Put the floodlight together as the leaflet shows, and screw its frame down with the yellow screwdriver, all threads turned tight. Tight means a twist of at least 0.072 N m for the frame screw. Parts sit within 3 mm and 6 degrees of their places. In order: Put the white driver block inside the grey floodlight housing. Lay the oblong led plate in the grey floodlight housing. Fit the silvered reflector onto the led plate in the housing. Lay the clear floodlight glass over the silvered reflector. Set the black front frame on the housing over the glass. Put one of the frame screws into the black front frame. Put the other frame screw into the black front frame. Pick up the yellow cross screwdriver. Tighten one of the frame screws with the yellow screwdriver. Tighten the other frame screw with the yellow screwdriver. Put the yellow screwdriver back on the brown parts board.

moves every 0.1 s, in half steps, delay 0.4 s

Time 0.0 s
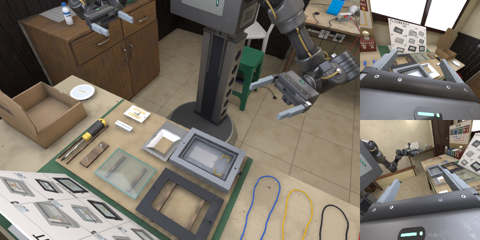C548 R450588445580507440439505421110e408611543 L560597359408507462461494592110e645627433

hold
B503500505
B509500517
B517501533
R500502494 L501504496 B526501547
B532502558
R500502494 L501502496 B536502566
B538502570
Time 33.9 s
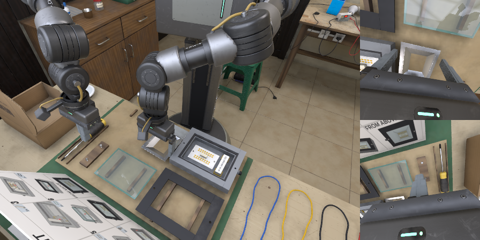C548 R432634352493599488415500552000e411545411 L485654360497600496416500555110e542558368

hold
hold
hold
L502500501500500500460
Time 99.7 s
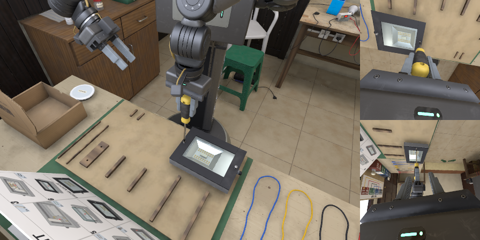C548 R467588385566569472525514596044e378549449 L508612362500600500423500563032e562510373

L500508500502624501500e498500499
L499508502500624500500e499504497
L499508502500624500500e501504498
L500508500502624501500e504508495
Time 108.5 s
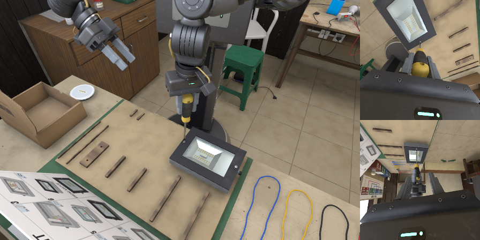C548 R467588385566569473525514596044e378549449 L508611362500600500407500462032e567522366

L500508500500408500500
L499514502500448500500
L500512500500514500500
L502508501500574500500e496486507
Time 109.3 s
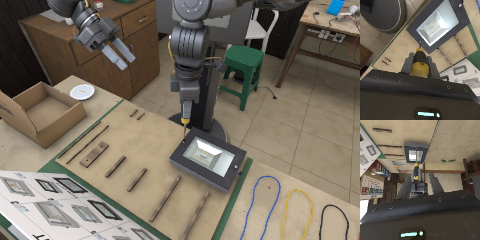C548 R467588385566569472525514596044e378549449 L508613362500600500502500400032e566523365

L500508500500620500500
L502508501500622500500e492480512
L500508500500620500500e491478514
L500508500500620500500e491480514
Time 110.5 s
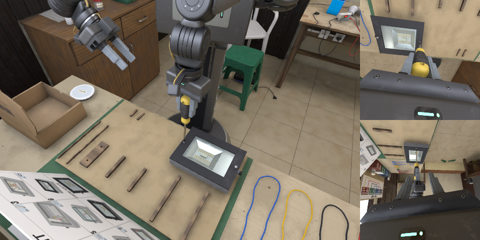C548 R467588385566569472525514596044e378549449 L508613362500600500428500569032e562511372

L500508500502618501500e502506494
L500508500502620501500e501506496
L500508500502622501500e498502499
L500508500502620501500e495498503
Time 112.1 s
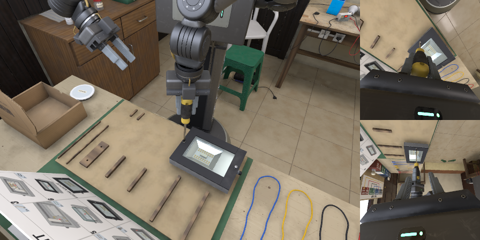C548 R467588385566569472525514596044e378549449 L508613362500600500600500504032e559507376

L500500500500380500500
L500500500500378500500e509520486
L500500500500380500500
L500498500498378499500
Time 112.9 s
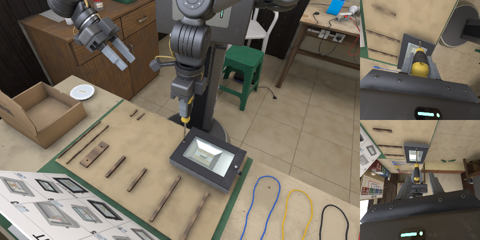C548 R467588385566569473525514596044e378549449 L508611362500600500532500595032e564512371

L502500501500378500500
L502500501500378500500
L499498502500378500500
L500500500500378500500e502516492
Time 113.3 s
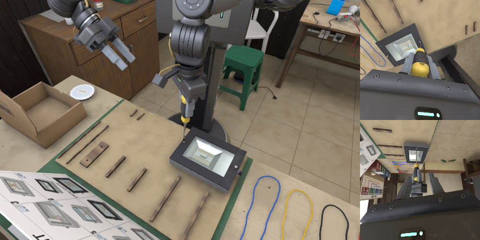C548 R467588385566570473525514596044e378549449 L508611362500600500452500588032e565517368

L500500500500378500500e497500501
L500500500500376500500
L499498502500378500500e497498501
L500498500500378500500e500498500
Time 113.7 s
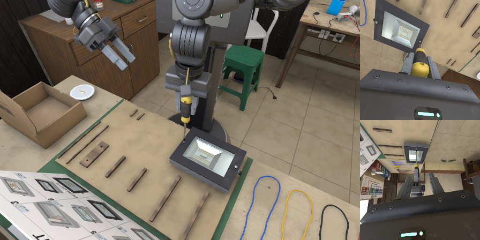C548 R467588385566569473525514596044e378549449 L508611362500600500403500523032e567521366

L500500500500380500500
L502500501500378500500e500500500
L500502500500382500500e499498502
L499508502500408500500
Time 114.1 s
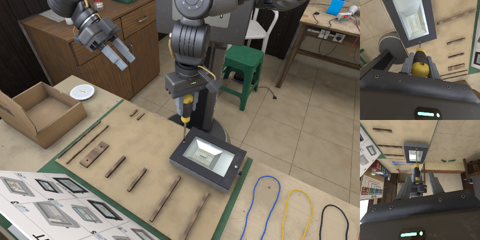C548 R467588385566569473525514596044e378549449 L508611362500600500417500444032e567522365

L499516502500446500500
L500512500500514500500
L503508499502574501500
L502508501500610500500e498480508
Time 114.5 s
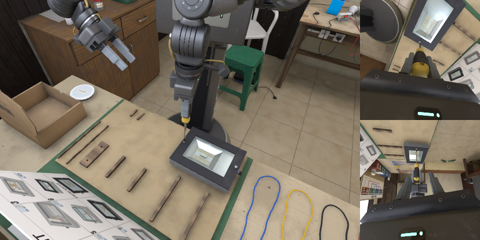C548 R467588385566570473525514596044e378549449 L508611362500600500485500401032e567522366

L502508501500620500500e496484507
L500508500500620500500
L500508500501618498500
L500508500500620500500
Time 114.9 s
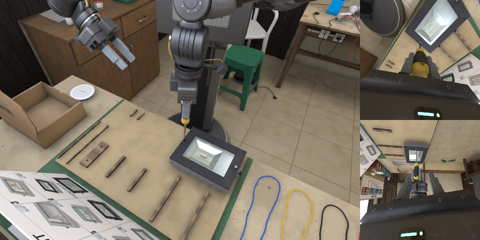C548 R467588385566569472525514596044e378549449 L508613362500600500486500401032e566523365

L500508500500620500500
L500508500500620500500e492480512
L500508500500620500500e489478515
L500508500500620500500e491478514
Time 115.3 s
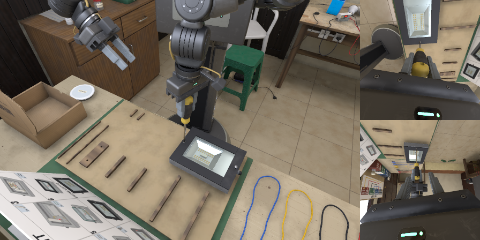C548 R467588385566569472525514596044e378549449 L508613362500600500419500441032e566519367

L500508500500620500500e490482513
L500508500500620500500e490482513
L500508500500620500500e489482515
L500508500500622500500
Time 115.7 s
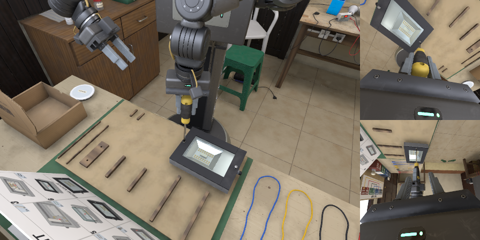C548 R467588385566569472525514596044e378549449 L508613362500600500401500516032e564515369

L500508500500620500500e494496505
L500508500500620500500e496500501
L500508500502620501500e499504497
L500508500502620501500e498502499
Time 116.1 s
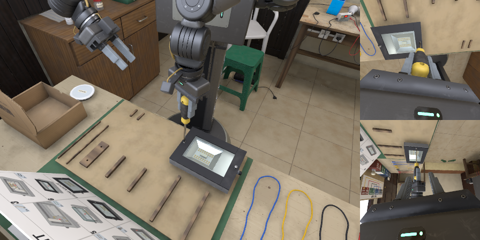C548 R467588385566569472525514596044e378549449 L508613362500600500443500582032e562511373

L500508500502620501500e498502499
L500508500500620500500e502508494
L500508500500622500500e502508494
L500508500502620501500
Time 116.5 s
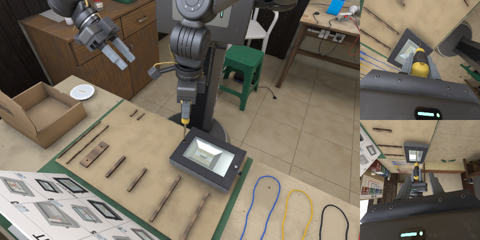C548 R467588385566569472525514596044e378549449 L508613362500600500519500598032e561509374

L500508500502612501500
L500508500500576500500
L499508502
hold
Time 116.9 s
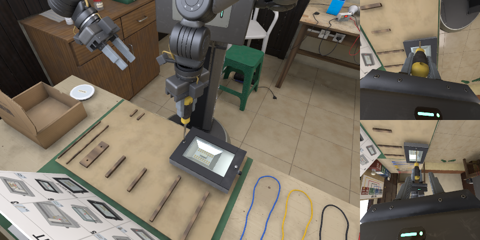C548 R467588385566569472525514596044e378549449 L508613362500600499584500554032e561509374

hold
L500508500502502501500
hold
hold
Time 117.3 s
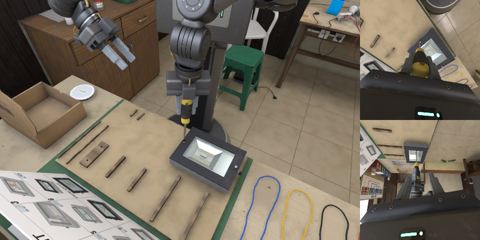C548 R467588385566569472525514596044e378549449 L508613362500600500600500505032e560508375

L500498500500492500500
L500490500500476500500
L500490500500440500500
L502494501500406500500
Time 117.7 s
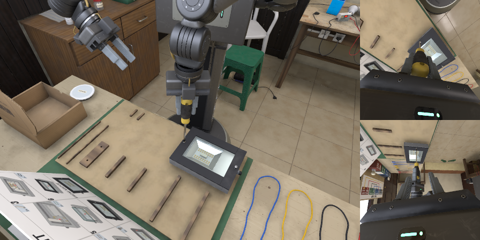C548 R467588385566569472525514596044e378549449 L508613362500600500600500505032e560508375

L501498503500384500500
L500498500500378500500
L500500500500378500500e511518485
L501500498500378500500
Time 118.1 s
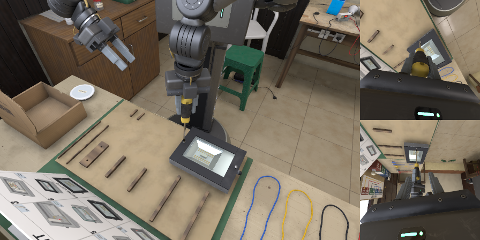C548 R467588385566569473525514596044e378549449 L508612362500600500597500523032e561508375

L502500501500378500500
L502500501500380500500
L502500501500378500500
L500500500498378499500e505520489
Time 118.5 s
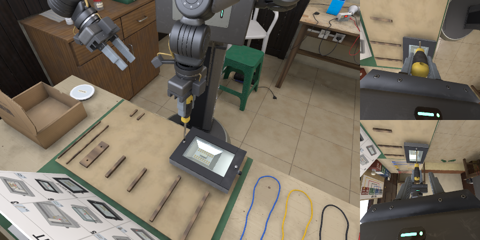C548 R467588385566570473525514596044e378549449 L508611362500600500551499586032e563512371

L500500500498378499500
L500498500500378500500
L500498500500378500500
L500500500500378500500e505518491
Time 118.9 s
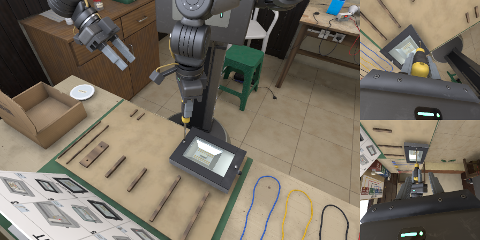C548 R467588385566569473525514596044e378549449 L508611362500600501471499596032e565517368

L500500500500378500500e500500500
L499500502500378500500
L501500503500378500500e500500500
L501500503500378500500e499498502
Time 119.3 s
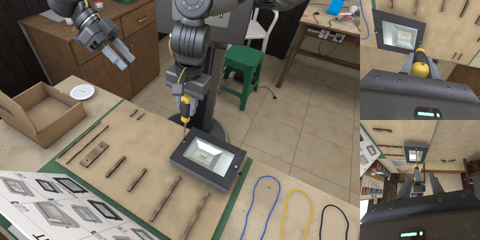C548 R467588385566569472525514596044e378549449 L508611362500600500410500543032e567521366

L500498500500378500500
L500498500500380500500e497496501
L500500500500378500500e500498500
L500500500500384500500
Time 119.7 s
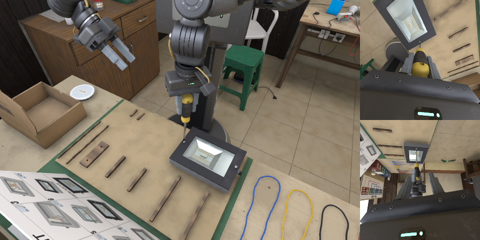C548 R467588385566569472525514596044e378549449 L508612362500600500407500462032e567523365

L499510502500408500500
L500516500500446500500
L502514501500514500500
L502508501500576500500
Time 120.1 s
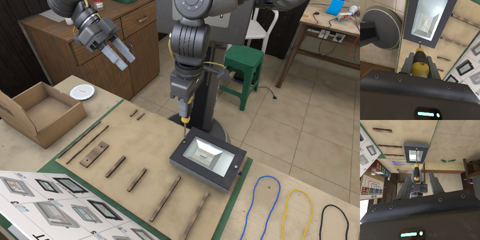C548 R467588385566569473525514596044e378549449 L508611362500600500466500406032e566522366

L502508501500610500500
L500508500501618498500
L500508500501620498500
L501508498500620500500e495480511
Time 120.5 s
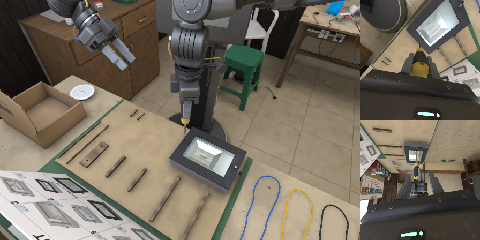C548 R467588385566569472525514596044e378549449 L508613362500600500502500400032e567525364

L503508499500622500500
L502508501500620500500
L500508500500620500500
L500508500500620500500e490478513
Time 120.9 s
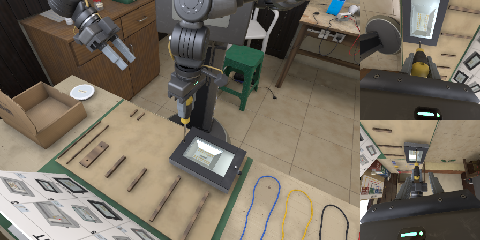C548 R467588385566569472525514596044e378549449 L508613362500600500433500426032e566522366

L500508500500620500500
L500508500500620500500
L500508500500620500500
L500508500500620500500
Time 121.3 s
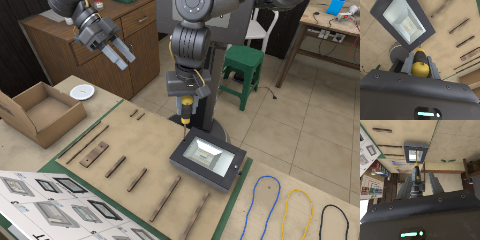C548 R467588385566569472525514596044e378549449 L508613362500600500400500497032e565518368

L500508500500622500500e486478517
L500508500500620500500
L500508500500620500500e494494506
L500508500500620500500e495500503
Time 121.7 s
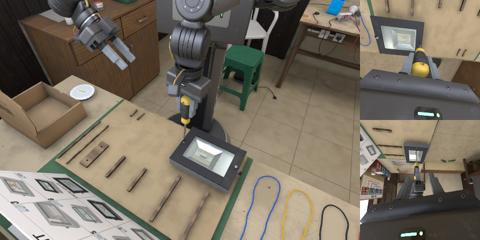C548 R467588385566569472525514596044e378549449 L508613362500600500428500569032e563513371

L500508500502620501500e501506496
L500508500502620501500e499502497
L500508500502620501500e498502499
L500508500500620500500e501506496
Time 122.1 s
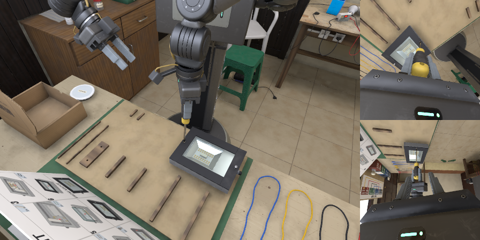C548 R467588385566569472525514596044e378549449 L508613362500600500500500600032e561510374

L499508502500620500500e501506496
L500508500502614501500
L500508500502576501500
hold
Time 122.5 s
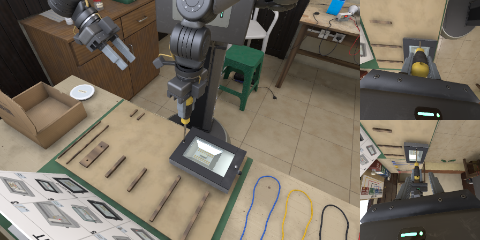C548 R467588385566569472525514596044e378549449 L508613362500600500571500570032e561509374

hold
hold
L500498500502494501500
L500490500502478501500
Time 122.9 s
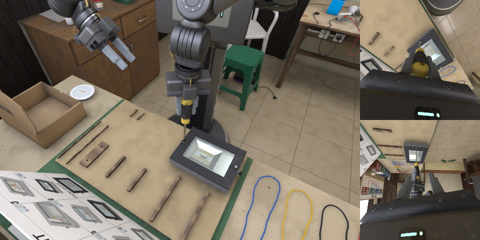C548 R467588385566569472525514596044e378549449 L508613362500600500600500508032e561509374

L500490500502440501500
L499492502500404500500
L502498501500384500500
L500498500500380500500
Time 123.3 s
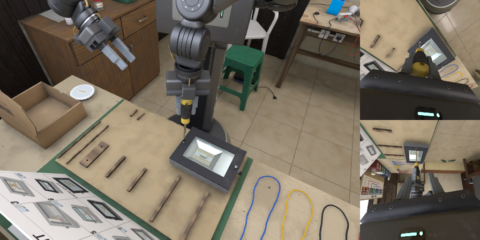C548 R467588385566569472525514596044e378549449 L508613362500600500600500506032e560508375

L501500498500378500500
L500500500500380500500
L502500501500380500500e505518489
L502500501498378499500
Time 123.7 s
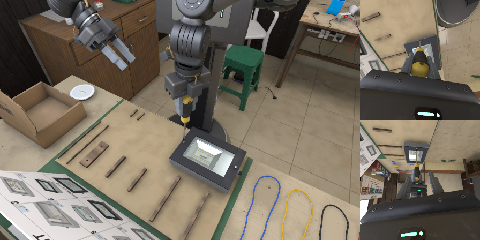C548 R467588385566569472525514596044e378549449 L508612362500600500581500558032e563511372

L500500500498378499500
L500500500500378500500
L500500500500378500500
L500498500500378500500
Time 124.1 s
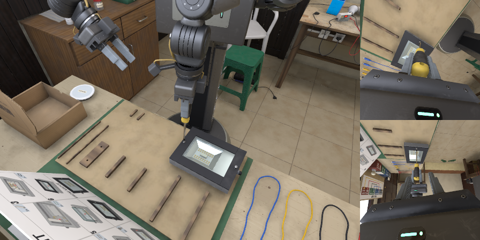C548 R467588385566569473525514596044e378549449 L508612362500600501512499599032e565516369

L499500502500378500500e505518491
L501500503500378500500e503506497
L502500501500378500500e500498500
L500498500500378500500e500500500
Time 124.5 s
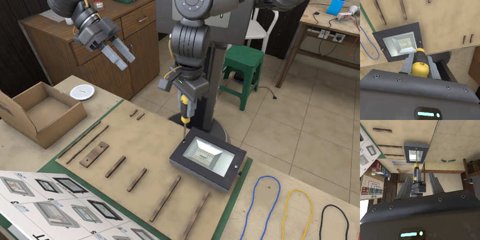C548 R467588385566569473525514596044e378549449 L508612362500600500435500576032e566520366

L500498500500378500500e499496502
L500500500500378500500
L500500500500378500500e500498500
L500500500500378500500e499496502
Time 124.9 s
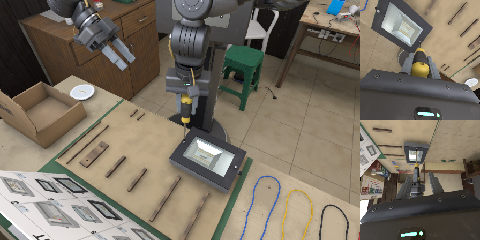C548 R467588385566569473525514596044e378549449 L508612362500600500400500503032e567522365

L499498502500378500500e499496502
L501500503500384500500e499498502
L502508501500410500500
L500516500500446500500
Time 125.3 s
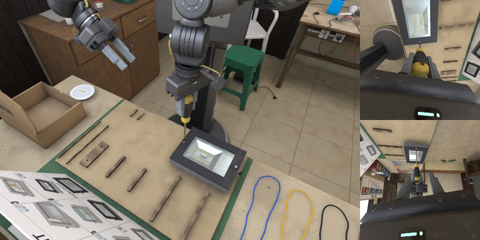C548 R467588385566569473525514596044e378549449 L508612362500600500431500428032e567523365

L500514500500514500500
L500508500500576500500e496486507
L502508501500612500500e496486507
L500508500500620500500
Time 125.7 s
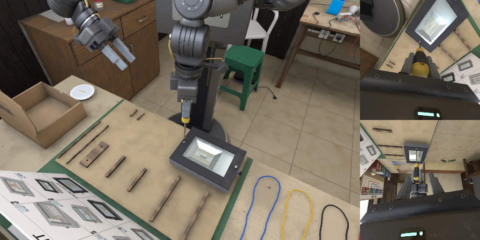C548 R467588385566569473525514596044e378549449 L508612362500600500499500400032e566522366

L500508500500622500500
L501508498501622498500
L500508500500622500500
L500508500500622500500e492478512
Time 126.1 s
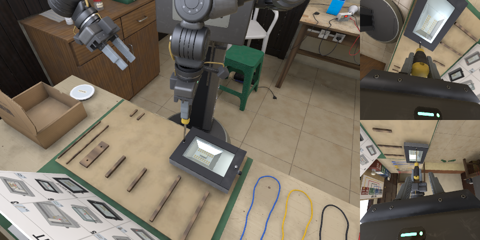C548 R467588385566569472525514596044e378549449 L508613362500600500466500406032e566521366

L500508500500622500500e489476515
L500508500500624500500e489478515
L500508500500622500500e490482513
L500508500500622500500e490482513
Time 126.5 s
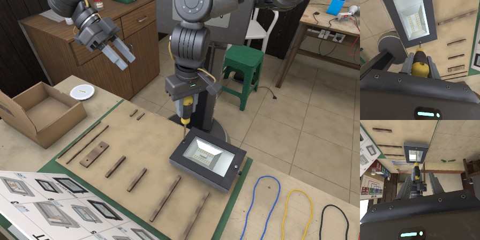C548 R467588385566569472525514596044e378549449 L508613362500600500409500460032e565518368

L500508500500622500500e487482515
L500508500500622500500e487482515
L500508500500622500500e494496505
L500508500500622500500e497500501
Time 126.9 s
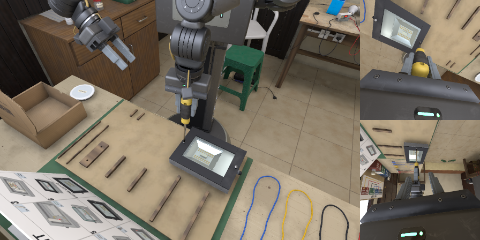C548 R467588385566569472525514596044e378549449 L508613362500600500408500539032e563513371

L500508500500622500500e501506496
L500508500502622501500e498502499
L500508500502624501500e502508494
L500508500502620501500e499504497
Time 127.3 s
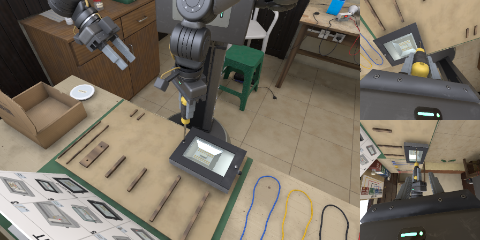C548 R467588385566569472525514596044e378549449 L508613362500600500465500594032e561510374

L500508500500604500500e498502499
L500508500500588500500e497500501
L500508500500578500500e502508494
L500508500502576501500e505510491
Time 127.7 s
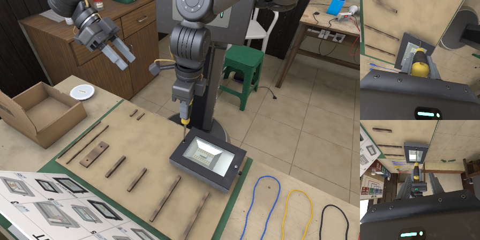C548 R467588385566569472525514596044e378549449 L508613362500600500544500590032e561510374

L500508500502576501500e501506496
L500508500502572501500
L499508502500550500500
L499508502500524500500
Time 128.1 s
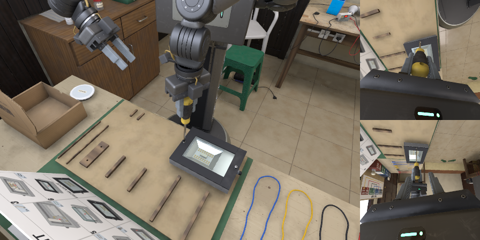C548 R467588385566569472525514596044e378549449 L508613362500600499588500548032e561510374

hold
hold
L500504500502492501500
L500498500502482501500
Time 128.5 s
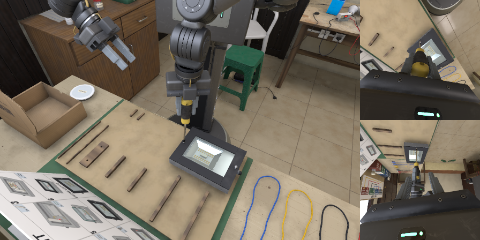C548 R467588385566569472525514596044e378549449 L508613362500600500600500508032e561509374

L500490500500484500500
L500484500
L502484501
hold
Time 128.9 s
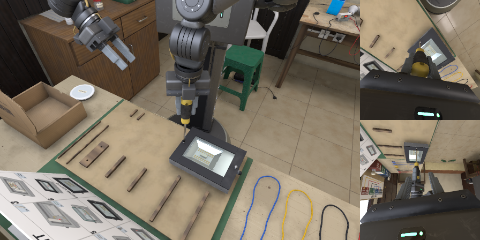C548 R467588385566569472525514596044e378549449 L508613362500600500600500507032e561509374

hold
hold
L503484499
L510468495500494500500
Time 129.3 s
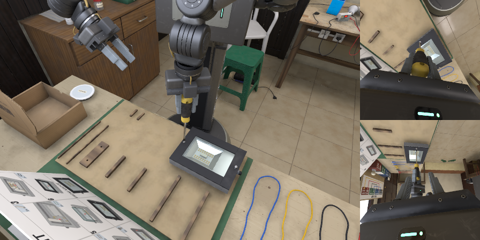C548 R467588385566569473525514596044e378549449 L508611362500600500599500515032e561508374

L539468476499456502500
L569482459502414501500
L596494442502388501500
L604502436500384500500
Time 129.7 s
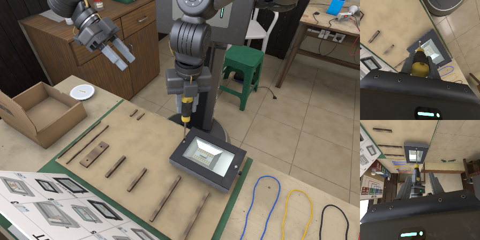C548 R467588385566569473525514596044e378549449 L508610362500600500599500514032e562507375

L604502436500384500500
L601502439500384500500e594534475
L598502441501382498500e588536479
L590506446501382498500e576534486
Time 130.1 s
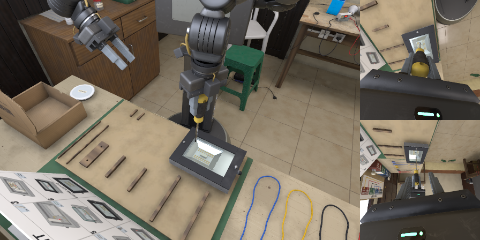C548 R467588385566569472525514596044e378549449 L520606355500600500581500559032e574507372

L562516463499382497500e550532488
L533524481498390499500e529532488
L510518495498428499500
L500506500500470500500
